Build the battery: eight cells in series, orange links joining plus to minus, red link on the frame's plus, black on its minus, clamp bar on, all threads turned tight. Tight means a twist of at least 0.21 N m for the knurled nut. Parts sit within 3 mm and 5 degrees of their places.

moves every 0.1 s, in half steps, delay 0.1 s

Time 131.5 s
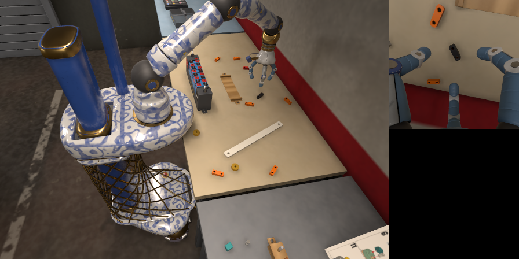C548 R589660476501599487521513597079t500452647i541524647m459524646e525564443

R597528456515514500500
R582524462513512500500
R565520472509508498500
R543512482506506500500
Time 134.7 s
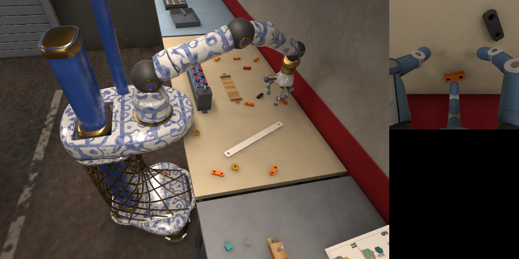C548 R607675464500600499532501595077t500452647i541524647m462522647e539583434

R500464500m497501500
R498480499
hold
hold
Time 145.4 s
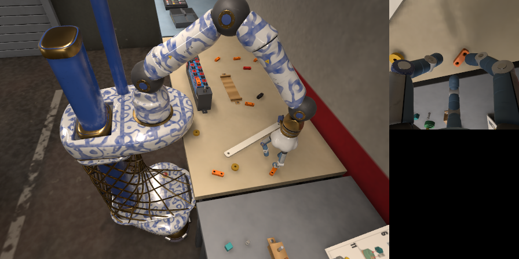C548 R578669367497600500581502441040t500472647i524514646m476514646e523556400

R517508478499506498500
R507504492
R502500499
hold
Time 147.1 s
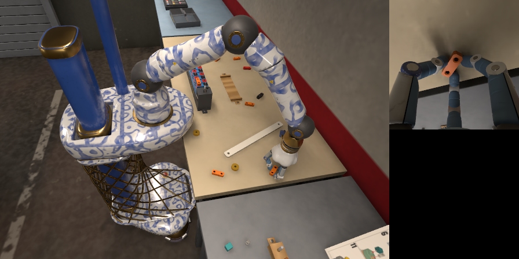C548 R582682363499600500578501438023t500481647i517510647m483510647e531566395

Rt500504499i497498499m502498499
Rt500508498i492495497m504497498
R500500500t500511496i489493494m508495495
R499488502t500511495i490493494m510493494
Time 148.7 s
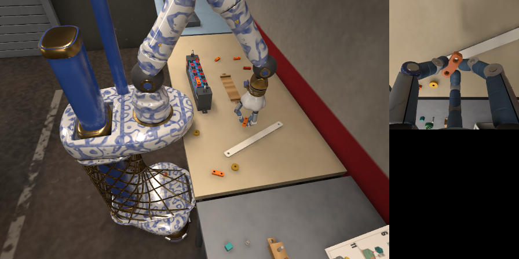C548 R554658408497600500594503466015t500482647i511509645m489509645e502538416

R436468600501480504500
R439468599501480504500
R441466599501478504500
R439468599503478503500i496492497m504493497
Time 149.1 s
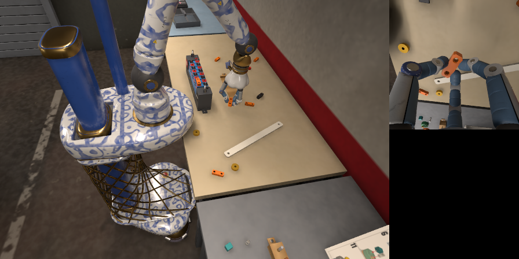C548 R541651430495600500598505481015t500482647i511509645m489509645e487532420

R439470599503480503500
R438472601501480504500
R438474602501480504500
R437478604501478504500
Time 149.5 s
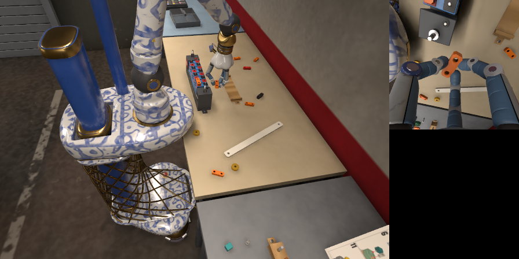C548 R528644452494600499600506497015t500482647i511509645m489509645e478530421

R438484602501480504500
R438496601503480505500
R443508592503482503500
R455522574501486502500
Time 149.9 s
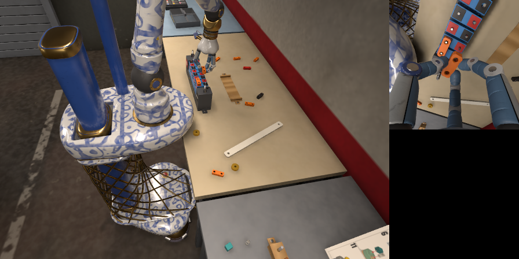C548 R514642474492600498599508512015t500482647i511509645m489509645e476530426

R468534551501490502500
R483532528
R493524510502498501500
R499512502502498501500
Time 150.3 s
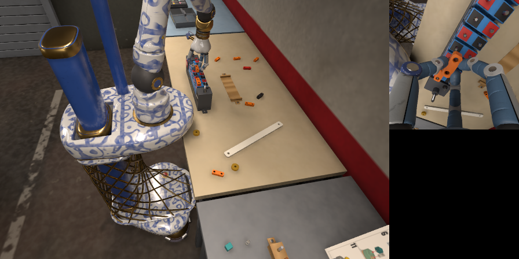C548 R509649483491600497598509518015t500482647i511509645m489509645e480533433

hold
R500500500i496491497m503493498
hold
R500502500
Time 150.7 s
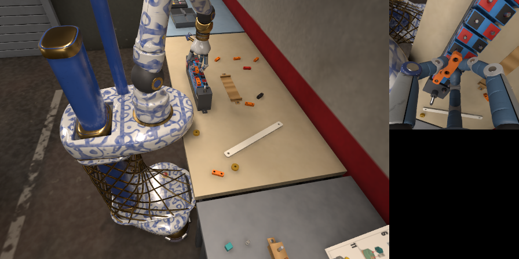C548 R508650483491600498598509519015t500482647i511509645m489509645e481533434

R500510500502502501500
R499518498502504501500
R497522497
R498524499
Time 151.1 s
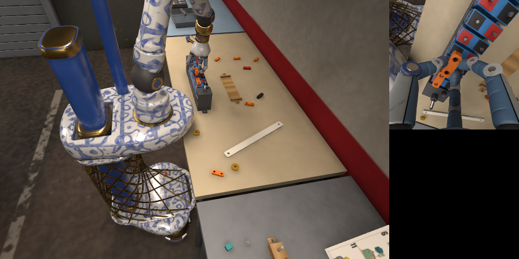C548 R508653483491600499598509518015t500481647i511508645m489509645e482533435

R500522500
R500516500
R500508500
hold
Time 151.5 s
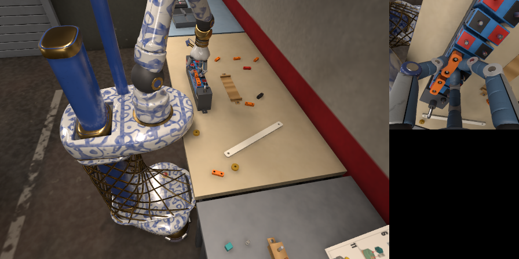C548 R508657483491600499598509518015t500481647i511508645m489509645e484535437

hold
Rt500508497i497494497m502495498
R500502500t500503499i499498499m501498499
Rt500499500i501500500m499500500
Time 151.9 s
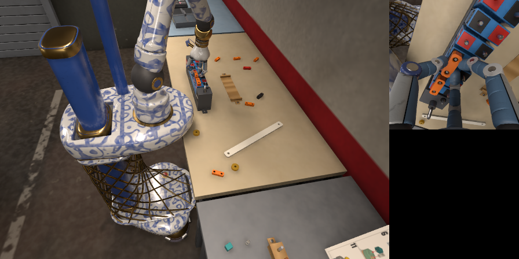C548 R508657483491600499598509518015t500481647i511508645m489509645e485535437

Ri501501500m499501500
Rt500499499i502501500m498501500
Rt500498499i503501500m497501500
R501490498500502500500t500496500i505502501m495502501
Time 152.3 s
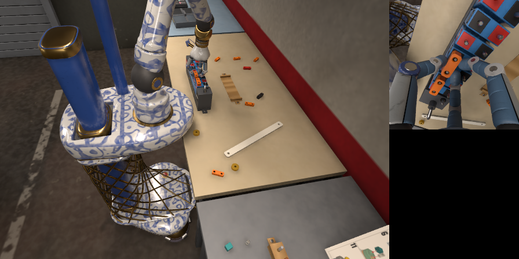C548 R508657483491600499598509518018t500479647i512509645m488510644e485535437

R503476497500504500500t500497500i504502501m495502501
R512462495501510498500t500494500i508504501m490504501
R523456492499520498500t500496500i508503501m492503501
R541462487498534499500m494502501
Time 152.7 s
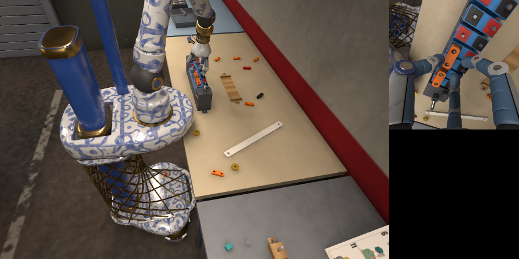C548 R510651483492600500599508512032t500473647i519512646m480513646e482533434

R558476480496548499500
R575496474495564496500
R589514468495576496500i501500500m499500500
R596528464495582496500
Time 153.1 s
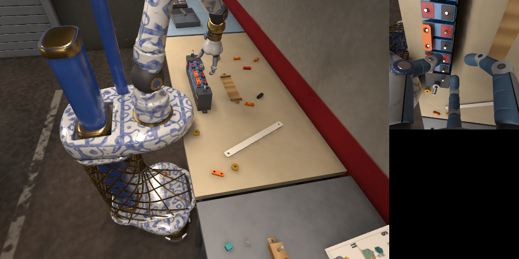C548 R524647478493600500595507470038t500472647i523514646m477514646e483533433

R598538465495582494500
R596544464495582494500
R594546466495582494500
R594548464497582495500
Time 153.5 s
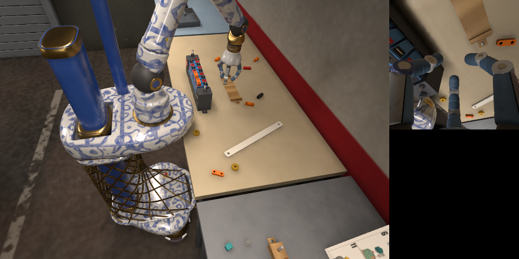C548 R546656470495600499559502419039t500472647i524514646m476514646e495539438

R592548465497578495500
R583542468497570495500
R573538472499564496500
R557530477499552496500
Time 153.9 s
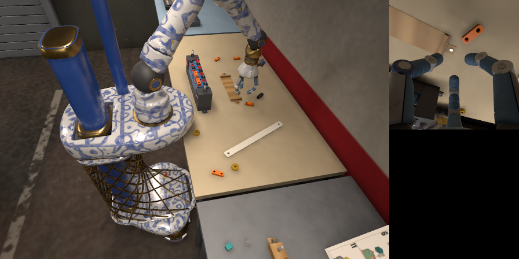C548 R565666462497600499506499400039t500472647i524514646m476514646e507548444

R545524482499540496500
R531516488499526496500
R517510493501514498500
R507504496501506498500
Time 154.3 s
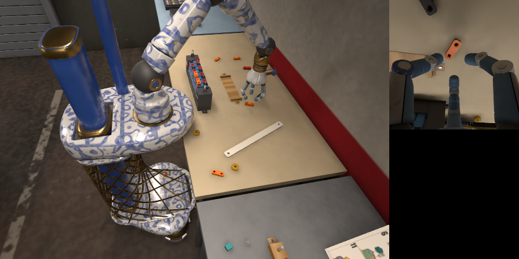C548 R574670458499600499479499402039t500472647i524514646m476514646e514554446

hold
R499498502500500500500
hold
hold
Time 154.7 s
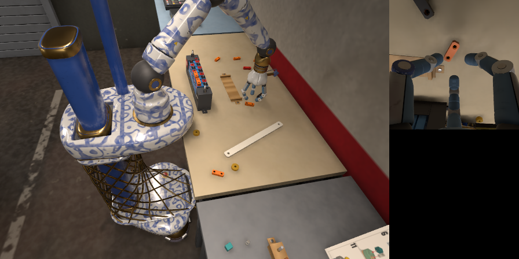C548 R574670458499600499477499403039t500472647i524514646m476514646e514555446

R500514500
R500530500
R500542500
R500548500t500503499i498499500m502499500
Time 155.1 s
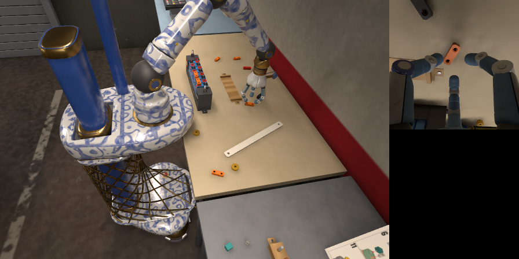C548 R574675458499600499477499403039t500472647i524514646m476514646e516557447

R500540500501500498500t500506499i496498500m504498500
R500526500t500505500
R500512500t500504500i496498500m504498500
Rt500504500i496498500m504498500
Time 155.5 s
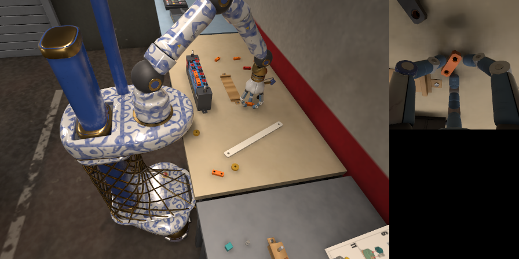C548 R574683458500600499477499403031t500477646i520512646m479512646e519561448

Rt500504500i496498500m504498500
Rt500504500i496498500m504498500
Rt500499500i496497500m504497500
Ri501500500m504497500
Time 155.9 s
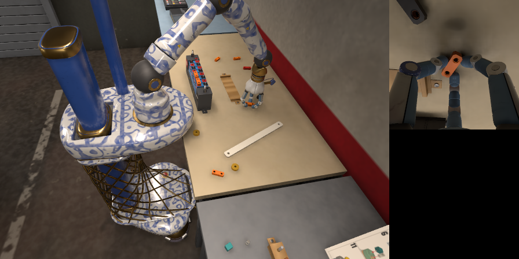C548 R575682458500600499477499403023t500481647i517510647m483510647e519561448

Rm504497500
Rt500502499i498498499m501499499
R499498502t500506498i493496497m504497497
R498488501500498500500t500509496i489493495m507495495
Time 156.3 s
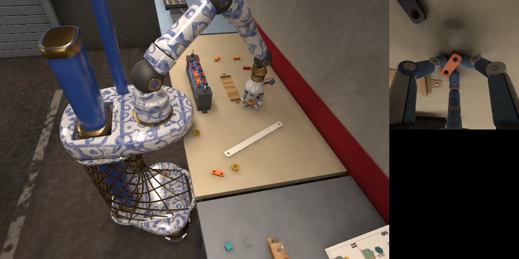C548 R574683458500600499477499403021t500479646i516509646m486509646e519561448

R493474502500494500500t500510496i490494495m509494495
R480458511502484501500t500509497i492494496
R465444521502470501500
R444438533502452499500t500509496i498495498m502495498
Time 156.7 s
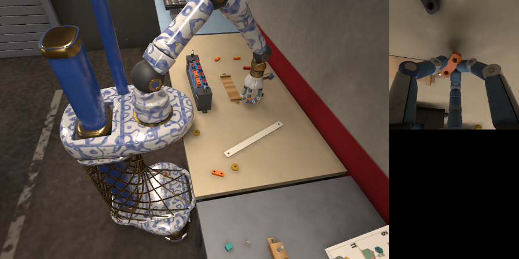C548 R571676460500600500486500401011t500480646i507508643m493508643e516557447

R427438543504438499500t500509496i498495498m503495498
R414442549504430501500
R412448551503426503500
R409454554503422503500
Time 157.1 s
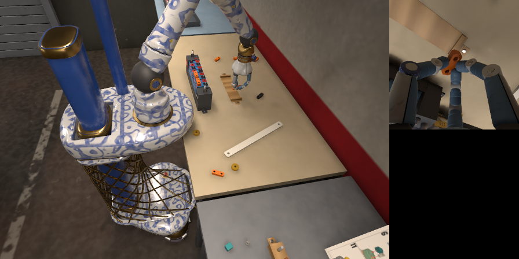C548 R555663470500600503533503406010t500482646i507508643m493508643e503545443

R407458553503422503500
R405460553503420505500
R403460552502420507500
R407462553502422507500
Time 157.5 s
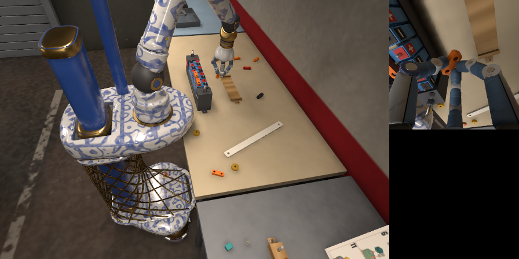C548 R534653482496600504581506442010t500482646i507508643m493508644e492538439

R409466552501424504500
R414474549501428504500
R425482542500436506500
R442496535500450506500
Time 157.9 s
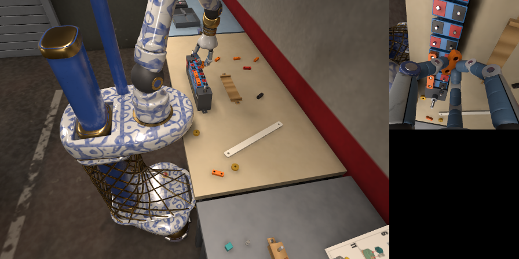C548 R515647493491600500599509494010t500482646i507508643m493508644e485535438

R455508526501464504500
R473514515499480502500
R488516505499490502500
R498512501
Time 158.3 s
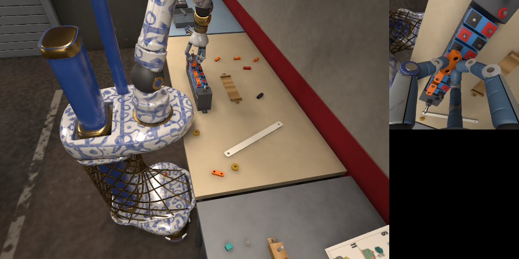C548 R506649497489599497598511518010t500482646i507508643m493508644e485536441

hold
hold
hold
R500502500502500492500
R496504499504500480500
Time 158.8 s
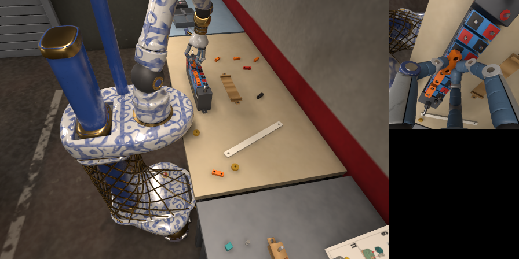C548 R506650498489599498598511518010t500482646i507508643m493508644e486537442

R492504498505502464500
R491506495506504454500
R490506497507504456500
R492506500505502462500
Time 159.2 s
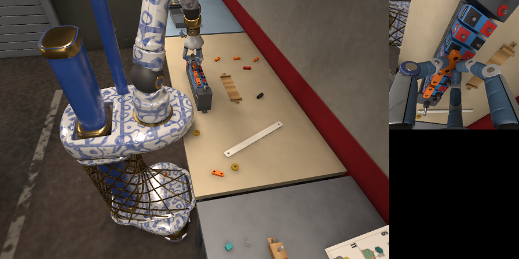C548 R506651497513599500598487517010t500482646i507508643m493508644e477534440

R496510501503500476500
R498514499
R501516498
R502514499499500498500
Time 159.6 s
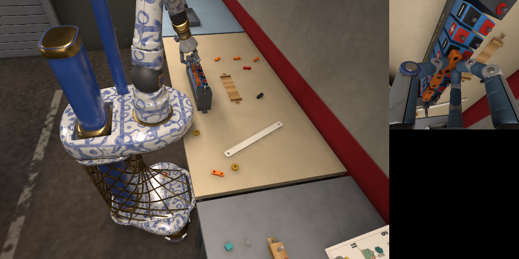C548 R505653497531595503594469516010t500482646i507508643m493508644e472534442

hold
hold
hold
R500500500
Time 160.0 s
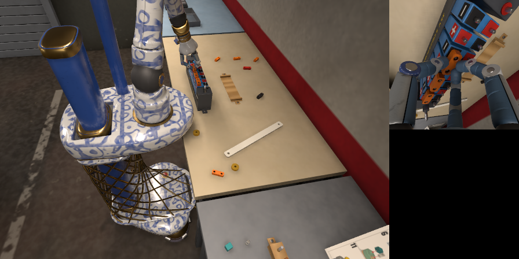C548 R506655497532595502593468516010t500482646i507508643m493508644e472535444

Ri497495498
Rt500504498i501497499m499497499
R500502500t500499500i508501502m492501502
Rt500495501i513504503m487504503
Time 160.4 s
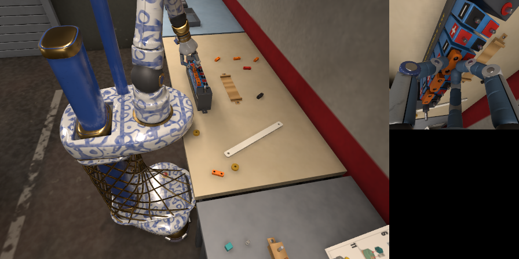C548 R506655497532595502593468516011t500482646i508508643m493508644e472535444

Rt500495501i513504503m487504503
Rt500495501i511504502m489504502
R501498498t500498501i504502501m496502501
R501486498
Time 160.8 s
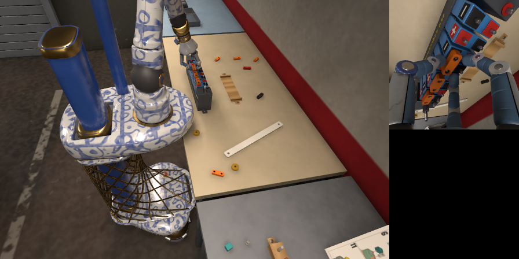C548 R506656497532595502593468516032t500476647i521512646m479512647e472535444

R503474497502502501500t500497500i502501500m498501500
R514460488501506502500t500496500i503502500m497502500
R527454473501510504500
R545464455504516507500i501501500m499501500
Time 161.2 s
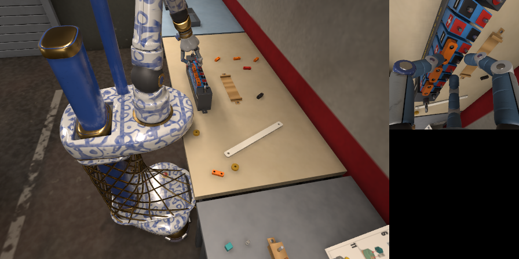C548 R508649495531595502594469513038t500473647i524513647m476513647e471533439

R562482439505522510500
R574504426505528512500
R583520418505532512500
R583530418505532512500
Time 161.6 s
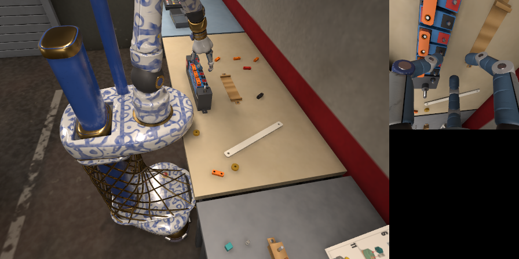C548 R521647480523597502597477494040t500472647i524514647m476514647e473531430

R579536419505530512500
R578540421503530511500
R578542421503532511500
R579544424503530511500
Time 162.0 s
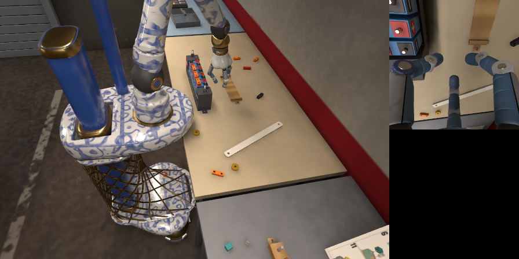C548 R538655463514599501595487470040t500472647i524514647m476514647e483533431

R577544423501530511500
R576544422501530511500
R572540428501528511500
R560534439500524508500
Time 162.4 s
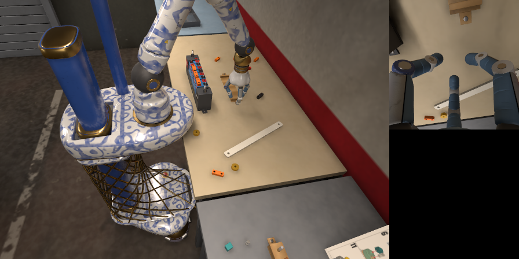C548 R555665445504600500586496449040t500472647i524514647m476514647e500539431

R545526453498518506500
R531518467499514504500
R518510482499508502500
R509504492
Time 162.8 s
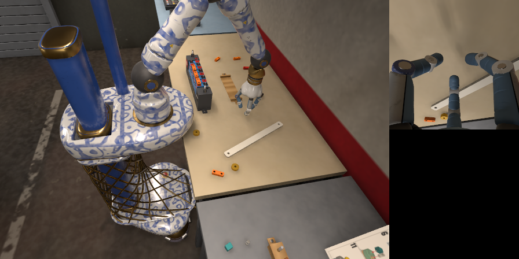C548 R564670436499600500579501438040t500472647i524514647m476514647e511546429

hold
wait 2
B500501500
B500505500
B500510500
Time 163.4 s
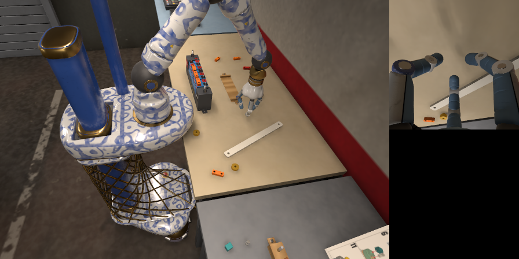C548 R565671436499600499578500438040t500472647i524514647m476514647e512546429

B500515500
B500520500
B500525500
B500529500
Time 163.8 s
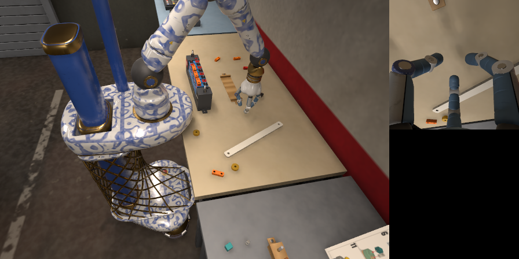C548 R563671442499600499578500438040t500472647i524514647m476514647e511546435

B501533500
B501538500
B500541500
B500545500
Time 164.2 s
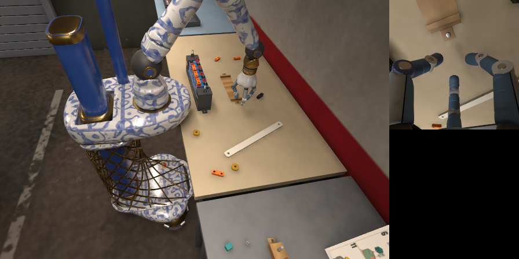C548 R561671456499600499578500438040t500472647i524514647m476514647e509546449

B501548501
B501550501
B500551500
B500554500
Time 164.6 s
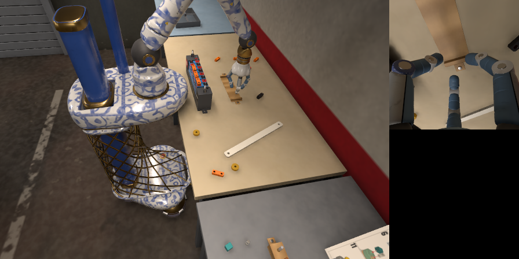C548 R557671477499600499579500438040t500472647i524514647m476514647e505546470

B501554500
B501555500
B500555500
B500554500
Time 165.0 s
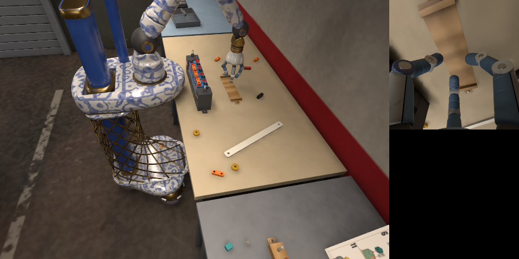C548 R553671500499600499579500438040t500472647i524514647m476514647e501546494

B501554500
B501552500
B500551500
B500548500
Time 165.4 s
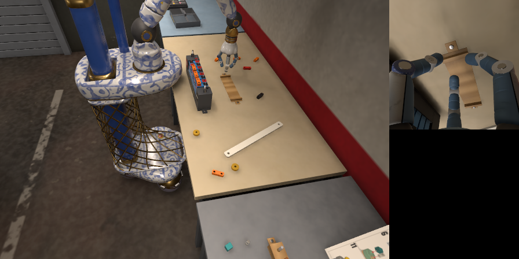C548 R549671524499600499579500438040t500472647i524514647m476514647e497546517

B501544500
B501542501
B500539501
B500534500
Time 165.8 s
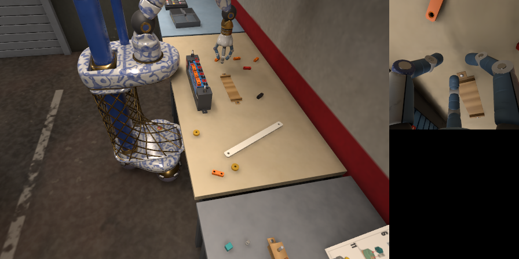C548 R546671544499600499579500438040t500472647i524514647m476514647e493546537

B500529500
B500525500
B501521500
B501516500
